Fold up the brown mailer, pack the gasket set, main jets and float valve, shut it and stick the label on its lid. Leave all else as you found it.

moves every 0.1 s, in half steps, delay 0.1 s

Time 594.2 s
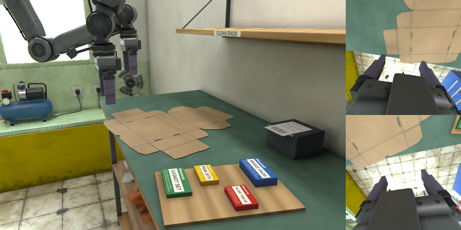C519 R449553450500600500536500407094e460462382 L456544521500600500536500407094e371520526

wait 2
L500502500
R500502500e498494501 Le496490501
Re499490503 Le494482502
Re497488503 Le492478501
Re496488501 Le492476501
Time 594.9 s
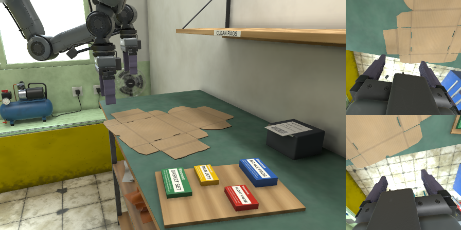C519 R449553450500600500536500407094e459461382 L456544521500600500536500407094e370517526

Re496484501 Le491472503
Re495482504 Le491468503
Re495480504 Le491466503
Re495480504 Le491464503
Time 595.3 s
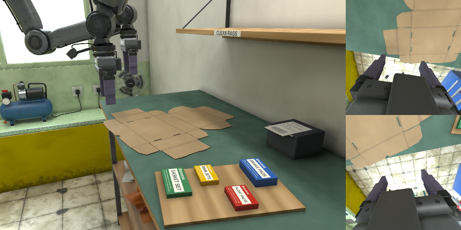C519 R449553450500600500536500407094e458457383 L456544521500600500536500407094e368510526

Re495480504 Le491464503
Re495478504 Le492462503
Re494478506 Le492462503
Re494478506 Le494462502
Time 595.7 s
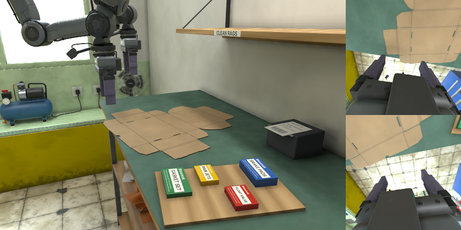C519 R449553450500600500536500407094e457452384 L456544521500600500536500407094e367502527

Re494480506 Le494462502
R500500500e494478506 Le495462504
Re494478506 Le497460503
Re496480506 Le499464503
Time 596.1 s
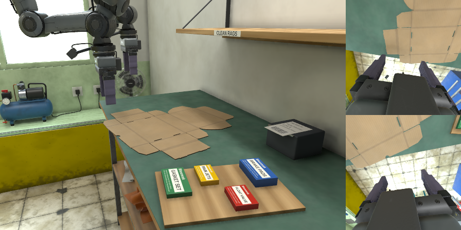C519 R449553450500600500536500407094e456448385 L456544521500600500536500407094e366496528

R500498500e496484506 Le498472501
Re497488503 L500498500e498478501
Le498484501
hold
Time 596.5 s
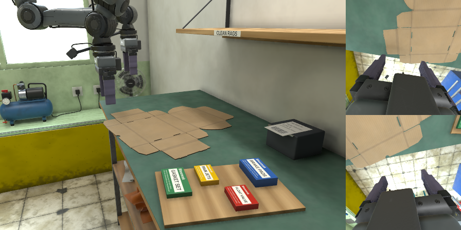C519 R449553450500600500536500407094e455444387 L456544521500600500536500407094e366488528

hold
hold
hold
hold
R501498502
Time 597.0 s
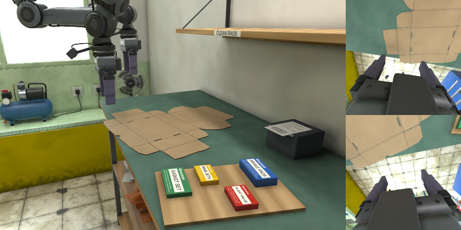C519 R449553450500600500536500407094e455444387 L456544521500600500536500407094e366488528

R500500506502498499500
R500500517504496499500
R498500529506496498500e489516506
R500500540508494497500e483528506
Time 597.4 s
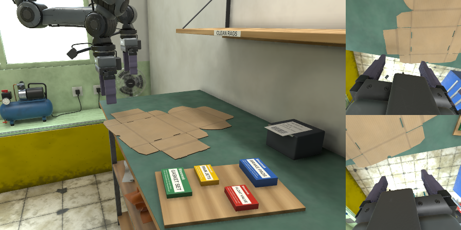C519 R449553454501600503538502408094e454446388 L456544521500600500536500407094e366488528

R498500547508492497500e481534507
R500498553509492497500e477540508
R501496557511492494500e472544506
R503496556511492494500e466548506
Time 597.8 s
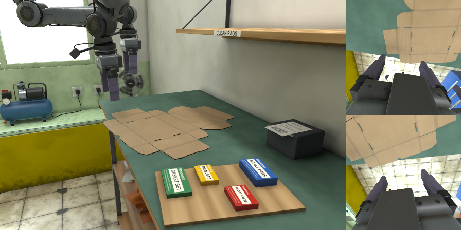C519 R448553464503600508543507410094e451452389 L456544521500600500536500407094e366487528

R504496554511494494500e462550505
R506498547511496494500e455552504
R508500535509498495500e448554502
R512504521505500496500e443552501
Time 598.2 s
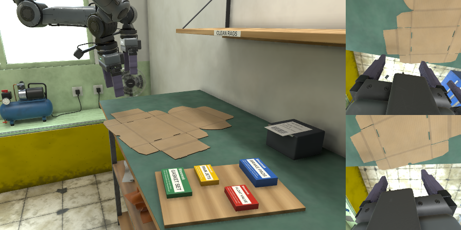C519 R450552475506598517547512413094e440466390 L456544521500600500536500407094e366487528

R513508506501502497500e438550499
R513512489499504498500e435546496
R511518473497506499500e432542493
R509524459494506500500e432538493
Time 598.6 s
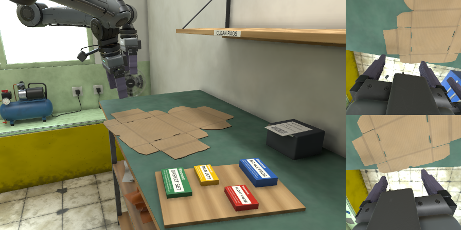C519 R452554475508598517546511412094e429474390 L456544521500600500536500407094e366487528

R504530446491508503500e432532493
R497530439491508503500e433526492
R493532432489506504500e437522491
R488530432489506506500e443518491
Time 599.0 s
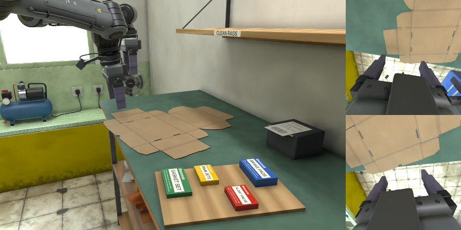C519 R452561460505599508540506409094e411482388 L456544521500600500536500407094e366487528

R485526435489506506500e450512492
R483522442491506505500e457508494
R486520454491504505500e466506495
R490514465493502505500e478504497
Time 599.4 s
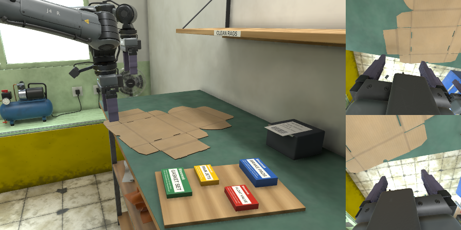C519 R449567448501600501537501407094e402484386 L456544521500600500536500407094e366487528

R493506481e489502498
L500500500
R500500500
R503500501
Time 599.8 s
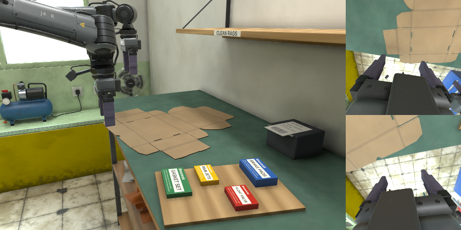C519 R448568445500600500536500407094e400485386 L456544521500600500536500407094e366487528

hold
hold
L498504505502500499500
L493512517503498497500
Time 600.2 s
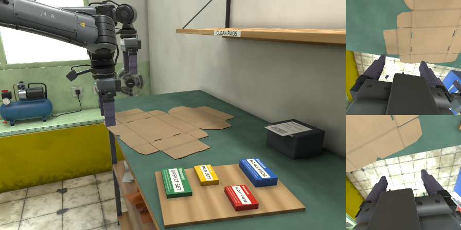C519 R448568445500600500536500407094e400485386 L456544521500600500536500407094e366487528

L486522533506498494500
L476534547510498492500e469508539
L467542556509500490500e461506552
L454546561507500491500e451506560
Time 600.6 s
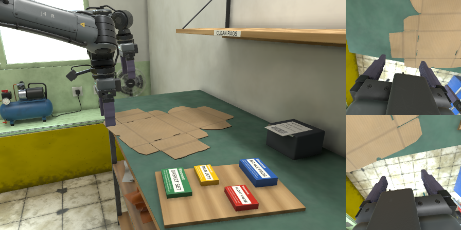C519 R448568445500600500536500407094e400485386 L452550529505600506538504407094e361489533

L440548558504500492500e444504563
L426548554500502494500e439498567
L412544551497502499500e438492569
L400540542493502505500e442488563
